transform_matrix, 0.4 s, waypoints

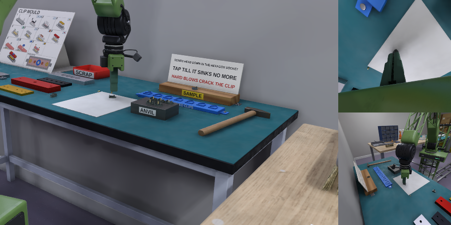R 885 54 20, 0 0 -100, -80 -60 0, 1. Camera -232 -471 338, 92 26 -30, 29 -96 5
matrix: 0.595 -0.804 -0.003 0.885 -0.804 -0.595 0.002 0.054 -0.003 0.001 -1.000 0.020; gripper: 0.001

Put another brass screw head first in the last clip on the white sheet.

matrix: 0.596 -0.803 -0.004 0.885 -0.803 -0.596 0.002 0.054 -0.004 0.001 -1.000 0.015; gripper: 0.000
